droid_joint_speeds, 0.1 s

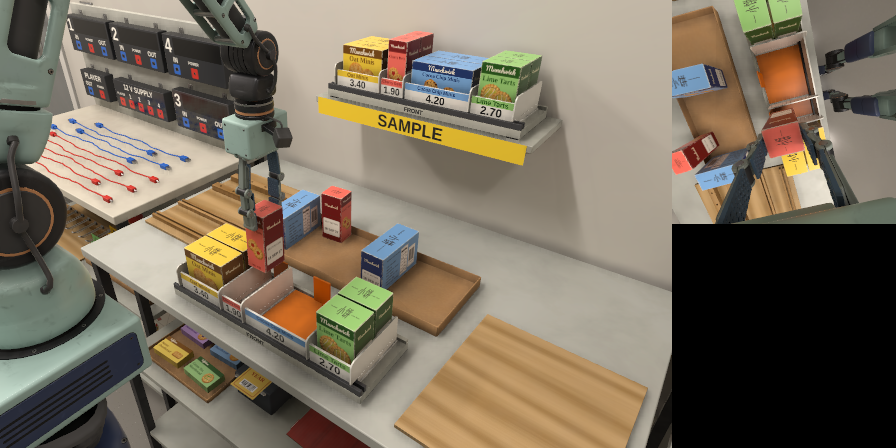R joints 1 20 6 120 -3 40 -85, 431 29 209, -1 0 -100, -100 -2 1, 53. Torso joints 436. Base. Camera -111 -559 665, 67 52 -52, 61 -79 -1

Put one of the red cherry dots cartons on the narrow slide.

[-0.03, 0.05, -0.02, 0.09, -0.05, -0.19, 0.05, 0.62, -0.001, 0.000, 0.000, 0.00]
